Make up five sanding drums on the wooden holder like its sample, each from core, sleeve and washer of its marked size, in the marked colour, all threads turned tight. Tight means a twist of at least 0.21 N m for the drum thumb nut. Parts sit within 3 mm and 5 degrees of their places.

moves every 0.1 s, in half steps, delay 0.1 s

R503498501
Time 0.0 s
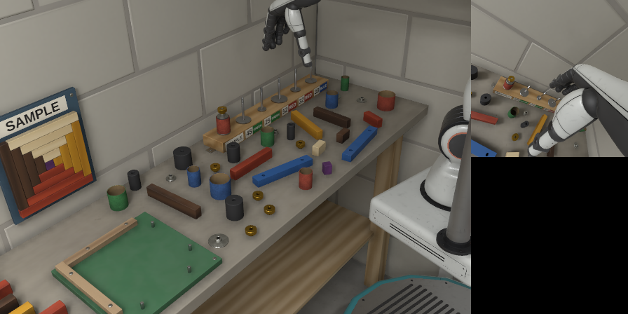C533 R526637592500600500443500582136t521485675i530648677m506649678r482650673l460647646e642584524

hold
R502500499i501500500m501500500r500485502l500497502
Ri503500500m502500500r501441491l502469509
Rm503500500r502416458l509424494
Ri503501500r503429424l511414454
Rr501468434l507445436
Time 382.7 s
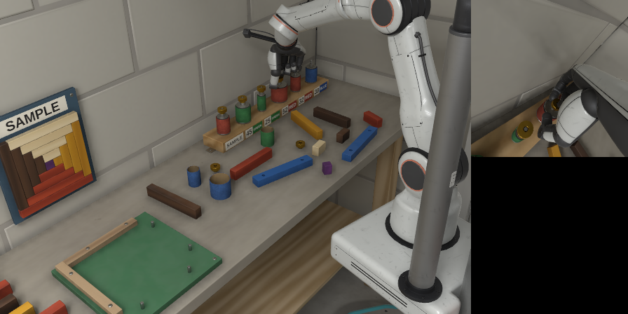C533 R521686646486599503521500598017t525540654i525595657m509561605r486557594l470556584e580591527

Ri499497499
R509500496
R526502494i500496499
R538502486
R536502476i501493498
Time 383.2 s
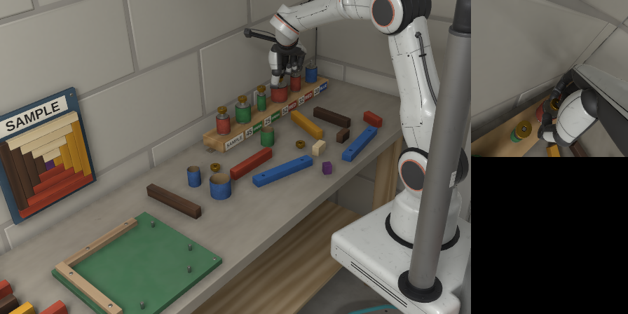C533 R523686647486599503521500598018t525540654i524597658m509561605r486557594l470556584e581590527

R524500475i501491497
R522500501
R523500534i501492497
R514500553i500497499
R499498550i500502501
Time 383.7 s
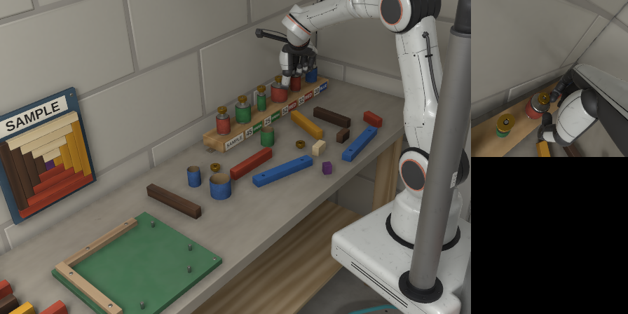C533 R530687647486599503522500598014t525540654i525590655m509561605r486557594l470556584e583589525

R487498521i499504501
R476496495
R463496494t504504500
R459498506t506505500
R467498520
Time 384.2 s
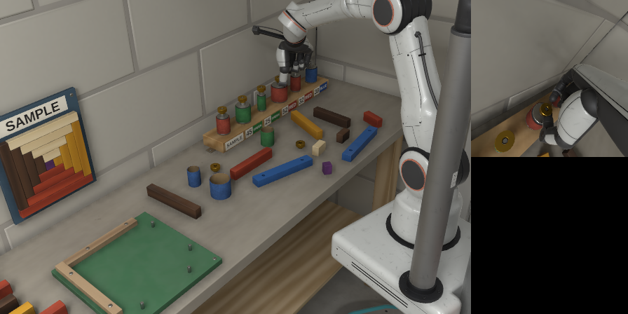C533 R527687652486599503521500598021t520535655i524593656m509561605r486557594l470556584e580592530

R479498522t506510498
R481498495t502509497
R478498464t500507497
R488498444t498500500
R504496448t498497501
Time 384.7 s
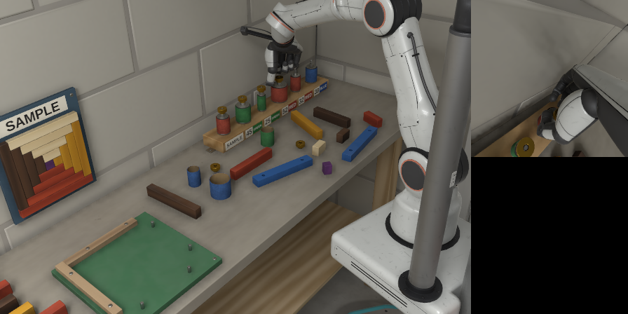C533 R519687651486599503522500598012t527544654i524593656m509561605r486557594l470556584e577593531

R519498477t498496501
R526500504
R539502505
R546498491
R540500477i500496499
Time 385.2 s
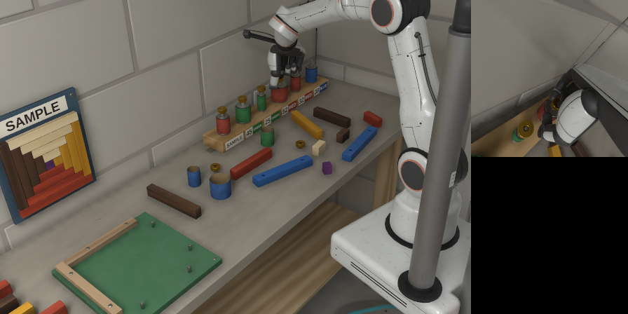C533 R522687646486599504520499598017t525541654i524596657m509561605r486557594l470556584e580590527

R529502475i500492498
R523498503i501491498
R525500533i501491497
R514500553i500497499
R499498548i500501500
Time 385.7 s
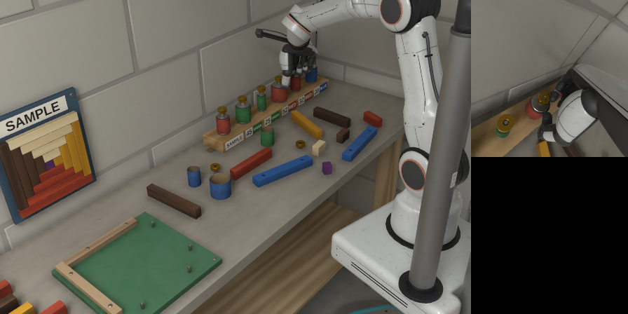C533 R531687647486599503522500598014t525540654i525591656m509561605r486557594l470556584e583589525

R487496521i500503501
R476496495
R465498495
R459498506t506503500
R462498518t510504500
